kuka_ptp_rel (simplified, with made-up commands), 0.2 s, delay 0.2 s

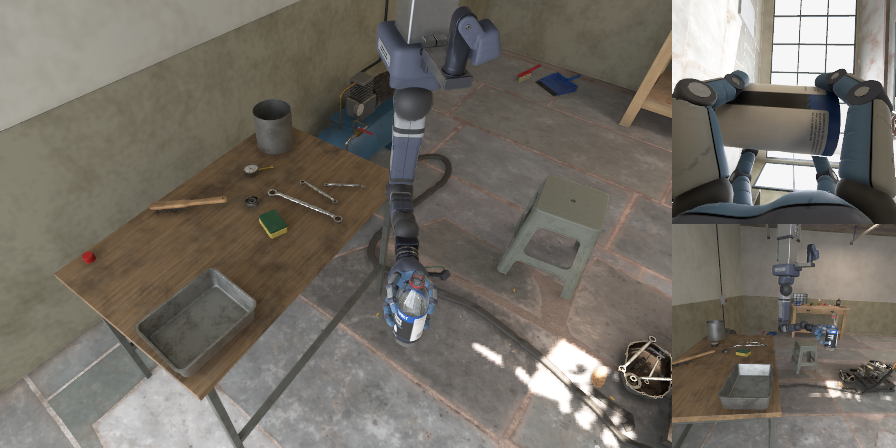R joints 14 -8 125 0 -31 45, 474 -121 977, 97 -25 -8, -12 -70 70, 95, tips 0 -61 147, 56 -1 147, -2 50 147, -52 1 147. Torso joints 325. Base. Camera 984 -395 1892, -67 13 -73, 19 98 0

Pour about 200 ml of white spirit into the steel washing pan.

PTP_REL {A1 -0.04, A2 -0.08, A3 0.06, A4 0.04, A5 0.00, A6 -0.01}
GRIP(80.0)
SET_base({forward -5.5, left -19.1, turn_left -4.98})
